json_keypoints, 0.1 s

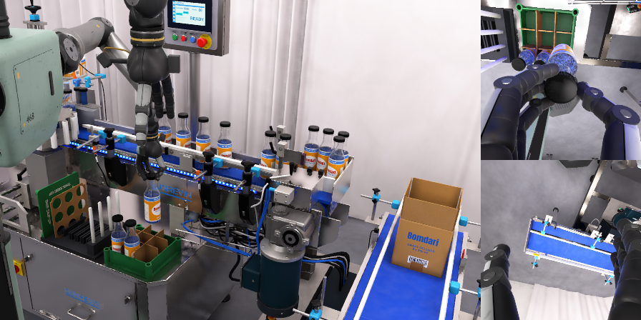R 447 -190 839, 0 0 -100, 0 100 0, 126, tips 0 -75 145, 23 74 147, 0 74 147, -23 74 147. L 269 485 394, -2 7 -100, 92 -39 -4, 34, tips 0 27 144, 23 -11 146, 0 -25 147, -23 -12 146. Base. Camera 660 -1035 1146, -4 91 -40, 100 6 4
{"right": {"points": [446.4, -190.4, 959.3, 446.5, -262.9, 839.0, 446.5, -116.8, 839.6], "thumb": [0.0, -75.3, 145.1], "index": [23.0, 73.6, 146.7], "middle": [0.0, 73.6, 146.7], "ring": [-23.0, 73.6, 146.7]}, "left": {"points": [271.2, 477.2, 513.6, 294.1, 474.7, 392.7, 244.5, 495.8, 395.0], "thumb": [0.0, 26.5, 144.2], "index": [23.0, -11.1, 146.1], "middle": [0.0, -25.2, 146.5], "ring": [-23.0, -12.5, 146.3]}, "base": [0.0, 0.0, 0.000]}

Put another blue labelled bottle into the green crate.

{"right": {"points": [445.8, -190.4, 959.4, 446.0, -262.8, 839.0, 446.0, -116.7, 839.8]}, "left": {"points": [259.9, 447.9, 472.6, 276.3, 448.5, 352.1, 240.4, 463.9, 353.6], "thumb": [0.0, 3.3, 135.1], "index": [23.0, -0.3, 141.1], "middle": [0.0, -10.7, 142.4], "ring": [-23.0, -0.4, 141.2]}}
